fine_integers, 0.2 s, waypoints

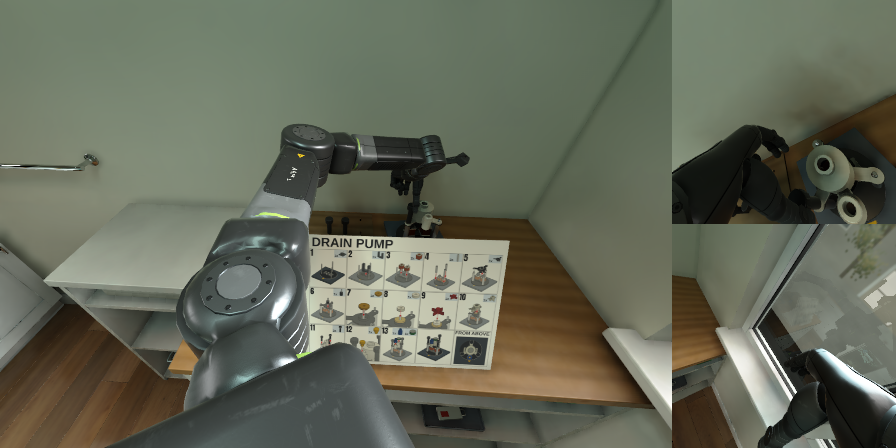R 441 -214 1308, 0 0 -100, 100 0 0, 96, tips 15 -12 123, 21 106 124, 4 106 125, -13 107 122, -28 104 102. L 512 597 1008, 0 -1 -100, -33 -94 1, 81, tips 22 12 122, 24 -84 126, 6 -84 125, -10 -40 66, -21 -39 59. Base. Head 65 41. Camera 26 74 1486, 32 69 -65, 91 -42 0
44054,-21418,130828,-22213,-22214,-22,9600,1495,-1204,12306,2111,10564,12424,395,10632,12533,-1255,10667,12163,-2815,10435,10223,51164,59690,100825,30898,-5216,11,8064,2244,1177,12228,2415,-8390,12577,581,-8383,12497,-972,-4034,6635,-2095,-3910,5929,0,0,0,11362,7115

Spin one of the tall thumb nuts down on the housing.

44248,-21392,130749,-22210,-22207,-5,9600,1492,-1200,12307,2112,10562,12425,393,10631,12533,-1256,10666,12164,-2815,10434,10224,52525,59842,100811,31018,-5132,0,6271,1046,-805,12335,2413,-8408,12577,578,-8399,12498,-980,-4018,6594,-2158,-3919,5892,17,2,-2,11356,7116
